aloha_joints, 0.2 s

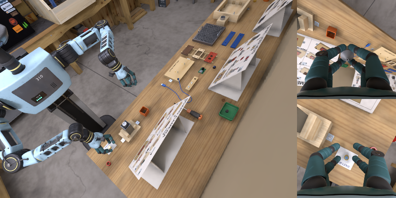R joints 54 20 -71 95 41 -77 129, 518 10 54, 38 20 -90, 48 -88 0, 30, tips 19 -23 131, 19 23 131, -19 23 131, -19 -23 131. L joints 108 91 -104 132 -109 81 162, 428 365 194, 38 14 -91, -48 87 -7, 3, tips 19 11 130, 19 -8 130, -19 -7 130, -19 9 130. Torso joints 751. Base. Camera 963 65 861, -47 33 -82, 76 63 -18
[1.881, 1.589, -1.815, 2.304, -1.900, 1.420, 2.826, 0.03, 0.019, 0.011, 0.130, 0.019, -0.008, 0.130, -0.019, -0.007, 0.130, -0.019, 0.009, 0.130, 0.950, 0.356, -1.238, 1.660, 0.720, -1.345, 2.250, 0.27, 0.019, -0.023, 0.131, 0.019, 0.023, 0.131, -0.019, 0.023, 0.131, -0.019, -0.023, 0.131, 0.751, 0.000, 0.000, 0.000]

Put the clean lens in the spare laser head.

[1.881, 1.589, -1.815, 2.304, -1.900, 1.420, 2.826, 0.00, 0.017, 0.003, 0.126, 0.024, 0.006, 0.123, -0.014, 0.004, 0.125, -0.014, -0.005, 0.123, 0.946, 0.358, -1.240, 1.661, 0.716, -1.341, 2.252, 0.26, 0.019, -0.023, 0.131, 0.019, 0.023, 0.131, -0.019, 0.023, 0.131, -0.019, -0.023, 0.131, 0.751, 0.000, 0.000, 0.000]
